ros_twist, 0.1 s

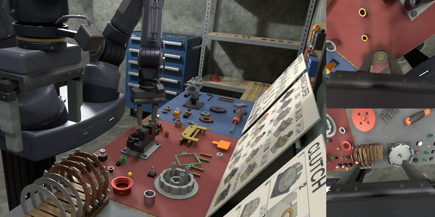R 378 -418 223, 0 0 -100, 1 -100 0, 110. L 286 117 22, 1 0 -100, -71 -71 0, 40. Base. Camera 687 -714 411, -36 87 -34, 91 40 8

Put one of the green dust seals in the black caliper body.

right_twist: {linear: {x: 0.000, y: 0.000, z: 0.000}, angular: {x: 0.00, y: 0.00, z: 0.00}}
right_gripper: {position: 0.110}
left_twist: {linear: {x: 0.000, y: 0.000, z: 0.000}, angular: {x: 0.00, y: 0.00, z: 0.00}}
left_gripper: {position: 0.022}
cmd_vel: {linear: {x: 0.000, y: 0.000}, angular: {z: 0.00}}
